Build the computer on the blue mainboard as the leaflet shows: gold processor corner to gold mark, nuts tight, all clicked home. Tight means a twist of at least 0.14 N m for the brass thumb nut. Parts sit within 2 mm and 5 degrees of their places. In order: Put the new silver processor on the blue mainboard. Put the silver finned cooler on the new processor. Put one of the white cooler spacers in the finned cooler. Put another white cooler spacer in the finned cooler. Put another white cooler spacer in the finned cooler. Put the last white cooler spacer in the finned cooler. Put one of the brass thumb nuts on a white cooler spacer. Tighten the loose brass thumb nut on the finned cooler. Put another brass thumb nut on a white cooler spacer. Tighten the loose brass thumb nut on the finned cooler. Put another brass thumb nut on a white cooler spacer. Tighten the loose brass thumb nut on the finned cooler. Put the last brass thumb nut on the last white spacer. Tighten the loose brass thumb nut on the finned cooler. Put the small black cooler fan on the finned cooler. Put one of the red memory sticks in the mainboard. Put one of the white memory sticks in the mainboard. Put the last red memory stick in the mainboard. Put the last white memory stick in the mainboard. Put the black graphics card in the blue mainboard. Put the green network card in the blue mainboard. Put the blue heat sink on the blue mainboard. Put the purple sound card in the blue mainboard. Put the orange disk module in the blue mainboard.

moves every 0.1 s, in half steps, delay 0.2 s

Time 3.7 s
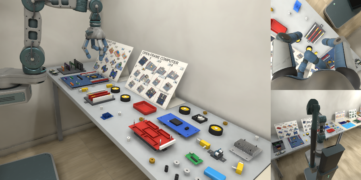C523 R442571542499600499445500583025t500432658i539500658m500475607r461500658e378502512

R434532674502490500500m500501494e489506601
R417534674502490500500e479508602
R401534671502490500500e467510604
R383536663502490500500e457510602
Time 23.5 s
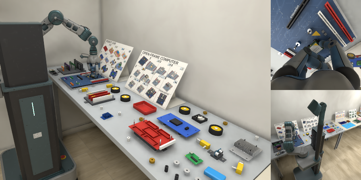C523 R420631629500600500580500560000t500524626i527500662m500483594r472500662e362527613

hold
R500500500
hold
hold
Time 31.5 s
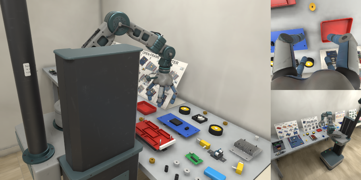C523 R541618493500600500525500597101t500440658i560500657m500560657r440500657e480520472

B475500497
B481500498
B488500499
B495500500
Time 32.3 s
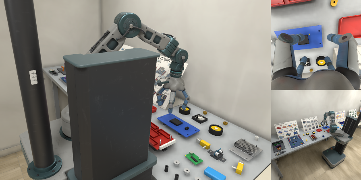C523 R551618481500600500527500596101t500440658i560500657m500560657r440500657e490520461

R502500498 B506500456
B508500447
B509500439
B510500433
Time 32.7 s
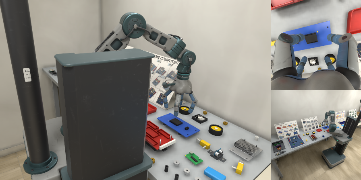C523 R558618473500600500537500593101t500440658i560500657m500560657r440500657e495520460

B511500428
B511499425
R500500500 B511499423
B511499423
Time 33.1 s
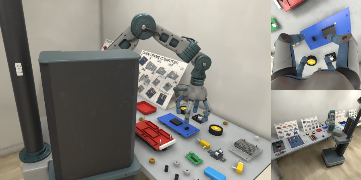C523 R570618455500600500556500583101t500440658i560500657m500560657r440500657e505520456

B511499424
B510499427
B510499432
B509499439
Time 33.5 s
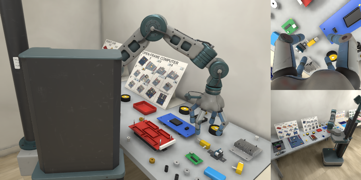C523 R580618429500600500576500565101t500440658i560500657m500560657r440500657e518520446

B508500447
B506500456
B505500464
B504500474
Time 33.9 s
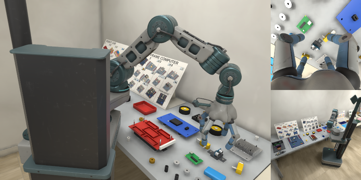C523 R582618412500600500586500552101t500440658i560500657m500560657r440500657e524520438

R500500502 B502500486
R501500504
hold
hold
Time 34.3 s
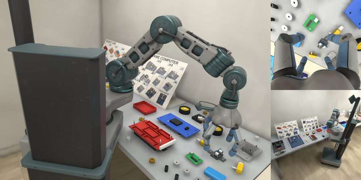C523 R582618406500600500588500547101t500440658i560500657m500560657r440500657e526520436

hold
hold
R511500504
R524502511500498500500
R546506521500496500500
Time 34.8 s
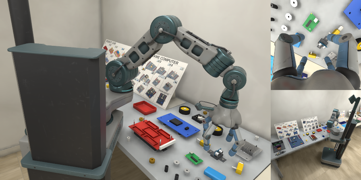C523 R582618407500600500588500547101t500440658i560500657m500560657r440500657e526520436

R567508530500494500500
R589508539500492500500
R604510547500490500500
R607512548500490498500
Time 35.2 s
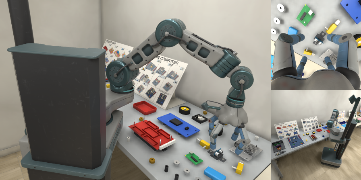C523 R592619411500600500587500550101t500440658i560500657m500560657r440500657e532523437

R602512545500490498500
R582508536500492498500
R560506525502494498500
R539502516
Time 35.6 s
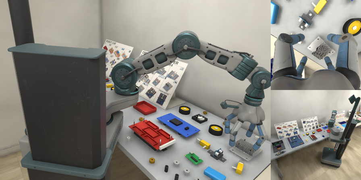C523 R616622422499600499582501557101t500440658i560500657m500560657r440500657e551537437

R522502509
R509500505500498498500
R502500502
hold
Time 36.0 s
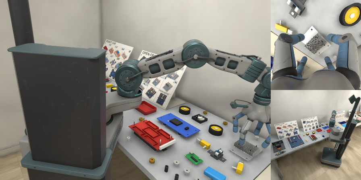C523 R624622425499600500581501558101t500440658i560500657m500560657r440500657e555541437

hold
hold
R500512500
R500528500
R500546498
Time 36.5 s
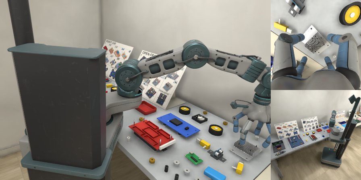C523 R624623425500600500581500559101t500440658i560500657m500560657r440500657e555541437

R500554498
R500546498
R500526500
R500510500
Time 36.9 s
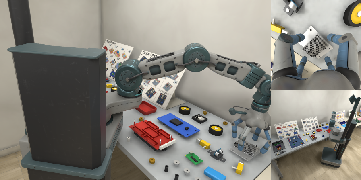C523 R624631425500600500581500559101t500440658i560500657m500560657r440500657e556544436

hold
hold
R500500500
hold
hold
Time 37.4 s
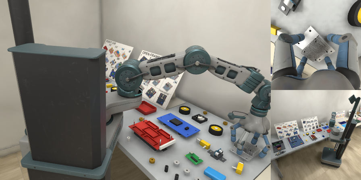C523 R624635425500600500581500559101t500440658i560500657m500560657r440500657e557546436

Rt500505500i495500500m500495500r505500500
hold
Ri495500500m500495500r505500500
Rt500505500i495500500m500495500r505500500
Rt500505500i495500500m500495500r505500500
Rt500505500i495500500m500495500r505500500
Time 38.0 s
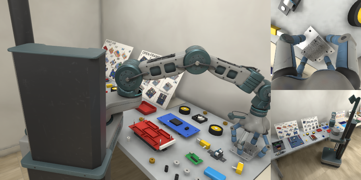C523 R624635425500600500581500559092t500445658i555500657m500556657r444500658e557546436

Rt500505500i495500500m500495500r505500500
Rt500506500i495500500m500495500r505500500
Rt500506500i495500500m500495500r501500500
Rt500506500i500500499m500495500
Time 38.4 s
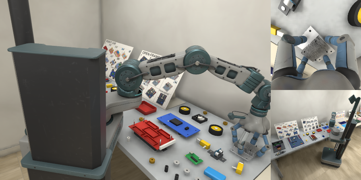C523 R624635425500600500581500559081t500451658i550500658m500550657r449500658e557546436

Rt500506500i501500500m500495500
Rt500506500m500495500
Rt500506500m500495500
Rt500506500m500495500
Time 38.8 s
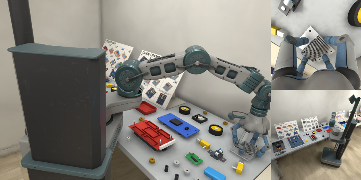C523 R624635425500600500581500559069t500457658i550500657m500546657r449500658e557546436

Rt500506500m500495500
Rt500501500m500495500
Rm500495500
Rt500505498i494500499m500495499r506500499
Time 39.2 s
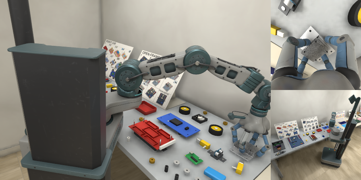C523 R624635424500600500581500559056t500464658i551500658m500539657r449500658e557546436

Rt500514495i482500496m500484495r518500496
Rt500521492i470500492m500474489r530500492
R500492500t500522491i468500490m500470487r533500490
R500482500r532500490
R500460500
R496438501500502500500
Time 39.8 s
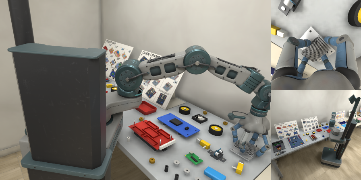C523 R624634425500600500581500559052t500466657i548500657m500537657r451500657e556545436

R487430506500508500500
R468440515500514500500e467462521
R445456527500524500500
R423470538500534500500
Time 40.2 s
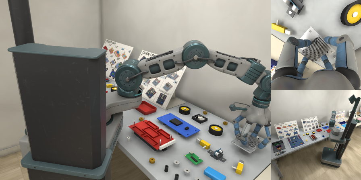C523 R623624425500600500582500557052t500466657i548500657m500537657r451500657e554540437

R410478544500542500500
R404480547500546502500
R402480547500546502500
R406480545500544502500
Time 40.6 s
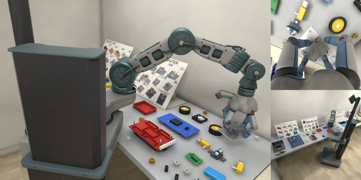C523 R605616434501600500595499531052t500466657i548500657m500537657r451500657e536526448

R419484539500538502500
R438488530500528502500
R459492520500520502500
R476494512500512502500
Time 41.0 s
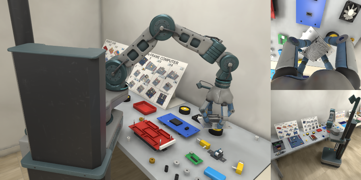C523 R587613443501600500600499501052t500466657i548500657m500537657r451500657e520517455

R487496506500506502500
hold
hold
hold
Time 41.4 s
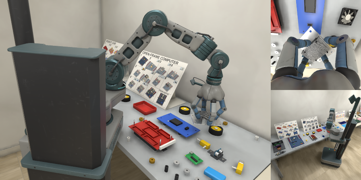C523 R582612445501600500600499493052t500466657i548500657m500537657r451500657e517516456

B500500502
B498500509
B496500521
R498498502 B494500533
B493500543
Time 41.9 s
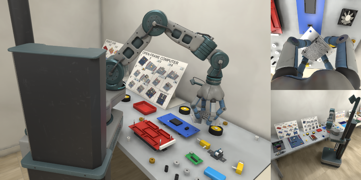C523 R581612447500600500600500495052t500466657i548500657m500537657r451500657e516516457

B491500551
B489499558
Rt500520492i469499490m500470487r531499490 B488499565
R498496500500498500500i469499490r531499490 B487499570
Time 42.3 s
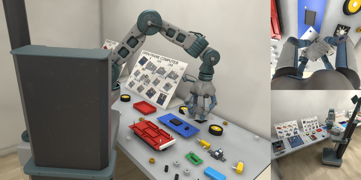C523 R574612460500600500600500509052t500466657i548500657m500537657r451500657e508516461

R498498502i469499490r531499490 B486499574
Ri469499490r531499490 B486499577
R500498500i469499490r531499490 B486499578
Ri469499490r531498490 B486499577
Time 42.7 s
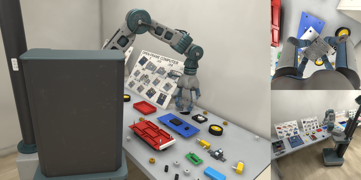C523 R560612479500600500595500531052t500466657i548500657m500537657r451500657e495516465

Ri469499490r531498490 B486499575
Ri469499490r531498490 B487499571
Ri469499490r531498490 B488499566
Ri469499490r531498490 B489499560
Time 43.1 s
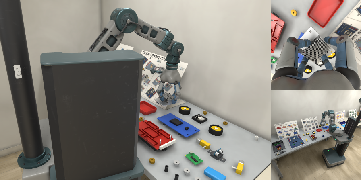C523 R541612495500600500585500553052t500466657i548500657m500537657r451500657e481516466

Ri469498490r531498490 B490499552
Ri469498490r531498490 B492500543
R502498500i469498490r531498490 B494500533
Ri469498490r531498490 B495500523
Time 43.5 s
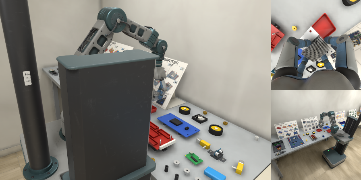C523 R524612503500600500574500567052t500466657i548500657m500537657r451500657e471516465

Ri469498490m500470486r531498490 B497500513
R502498498500502500500i469498490r531498490 B501500504
Ri469498490r531498490 B506500500
Ri469498490r531498490 B513500501
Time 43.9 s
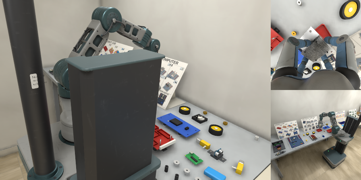C523 R518612506500600500570500571052t500466657i548500657m500537657r451500657e468516464

Ri469498490r531498490 B521500502
Ri469498490r531498490 B529500503
Ri469498490r531498490 B535500504
Ri469498490r531498490 B541500506
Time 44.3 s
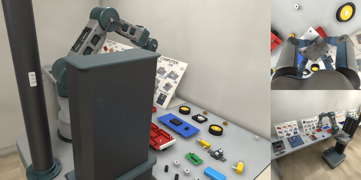C523 R514612511500600500571500571052t500466657i548500657m500537657r451500657e462516471

Ri469498490r531498490 B547500507
Ri469498490r531498490 B552500507
Ri469498490r531498490 B557500507
Ri469498490r531498490 B561500507
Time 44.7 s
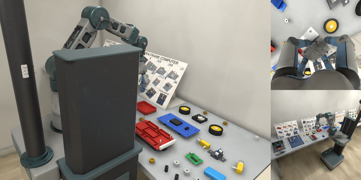C523 R499612526500600500569500572052t500466657i548500657m500537657r451500657e447516486

Ri469498490r531498490 B565500507
Ri469498490r531497490 B567501508
Ri469498490r531497490 B569501509
Ri469498490r531497490 B570501507
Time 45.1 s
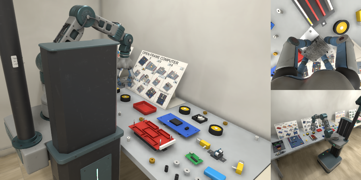C523 R478612548500600500568500573052t500466657i548500657m500537657r451500657e426516507

Ri469498490r531497490 B570500506
Ri469497490r531497490 B569500507
Rt500520493i469497490r531497490 B568501508
Ri469497490r531497490 B566501509
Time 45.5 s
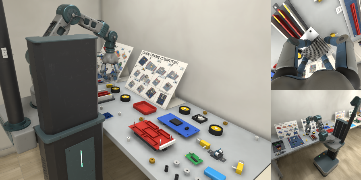C523 R454612572500600500566500575052t500466657i548500657m500537657r451500657e403516530

R500498500i469497490r531497490 B563500506
Ri469497490r531497490 B559500505
Rt500520492i469497490r532497490 B555500506
Ri469497490r532497490 B550500506
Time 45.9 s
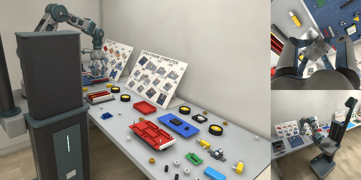C523 R431612594500600500564500576052t500466657i548500657m500537657r451500657e382516550

Ri469497490r531497490 B544500505
Ri469497490r531497490 B537500505
R502498498i469497490r531497490 B531500504
Ri469497490r532497490 B524500503
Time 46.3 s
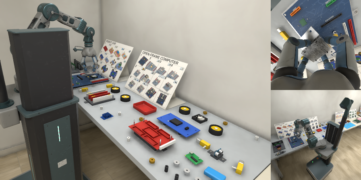C523 R413612609500600500563500578052t500466657i548500657m500537657r451500657e366516564

Ri469497490r532497490 B517500502
Ri469497490r531497490 B510500501
Ri469497490r531497490 B505500497
Ri469497490r531497490 B508500486
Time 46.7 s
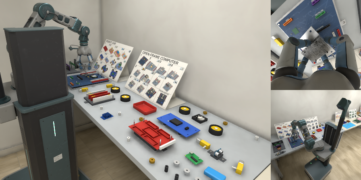C523 R406612616500600500562500578052t500466657i548500657m500537657r451500657e360516569

Ri469497490r532496490 B517500469
R500500502i469497490r532496490 B527499453
Ri469497490r532496490 B534498441
R502498500i469497490r531496490 B538498436
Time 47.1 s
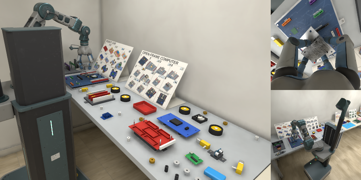C523 R409612617500600500567500574052t500466657i548500657m500537657r451500657e361516575

Ri469497490r532496490 B538498437
Ri469497490r532496490 B536498441
Ri469496490r532496490 B530498449
Ri469496490r532496490 B522499464
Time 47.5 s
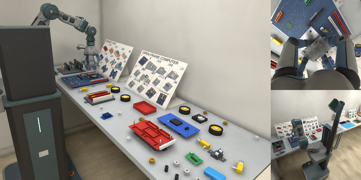C523 R421612619500600500580500560052t500466657i548500657m500537657r451500657e366516586

R500498498i469496490r532496490 B512500482
Ri469496490r532496490
R498498500i469496490r532496490
Ri469496490r532496490
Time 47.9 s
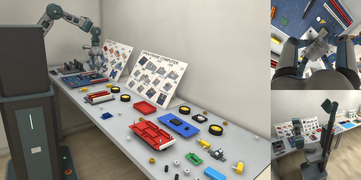C523 R427612619500600500585500552052t500466657i548500657m500537657r451500657e368516590

Ri469496490r532496490
Ri469496490r532496490
Ri469496490r532496490
Ri469496490r532496490
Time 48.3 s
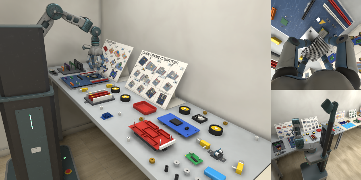C523 R426612619500600500585500552052t500466657i548500657m500537657r451500657e368516590

Ri469496490r532496489
Ri469496490r532496489
Ri469496490r532496489
Ri469496490r531496490
R495502505500498500500i469496490r531496490
R490506514500496500500i469496490r531496490
R482512525500492500500i469496490r532496490
